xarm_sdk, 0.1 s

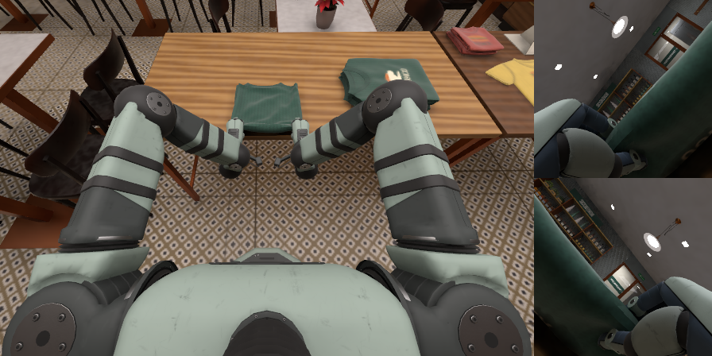R 597 -100 858, 75 2 -66, 66 2 75, 2, tips 14 31 106, 18 46 106, 6 45 107, -11 37 102. L 599 95 858, 74 0 -67, -67 0 -74, 1, tips 15 -31 105, 18 -46 106, 2 -43 106, -10 -40 102. Base. Head 0 63. Camera 119 0 1397, 45 0 -89, 0 -100 0
right.set_servo_cartesian([597.2, -100.3, 857.9, 131.6, 0.1, 91.4])
right.set_gripper_position(22)
right.move_thumb(14.2, 30.6, 105.7)
right.move_index(18.0, 45.8, 106.4)
right.move_middle(5.9, 44.7, 106.9)
right.move_ring(-11.0, 37.3, 101.5)
left.set_servo_cartesian([598.5, 94.7, 858.1, -132.0, 0.2, -90.1])
left.set_gripper_position(6)
left.move_thumb(14.7, -31.4, 105.4)
left.move_index(18.1, -46.0, 106.4)
left.move_middle(2.1, -43.2, 105.8)
left.move_ring(-9.8, -40.0, 102.3)
base.move(0.0, 0.0, 0.0)
head.move(-0.1, 63.0)

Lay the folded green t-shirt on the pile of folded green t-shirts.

right.set_servo_cartesian([602.4, -100.7, 879.6, 134.1, 0.5, 91.4])
right.set_gripper_position(0)
right.move_thumb(19.1, 72.8, 79.9)
right.move_index(15.4, 20.7, 93.2)
right.move_middle(3.9, 30.5, 98.8)
right.move_ring(-9.7, 33.2, 99.1)
left.set_servo_cartesian([602.9, 94.8, 879.8, -134.6, 0.2, -90.1])
left.set_gripper_position(0)
left.move_thumb(18.5, -71.9, 79.9)
left.move_index(15.1, -20.7, 93.1)
left.move_middle(4.4, -30.4, 97.8)
left.move_ring(-9.1, -35.3, 99.9)
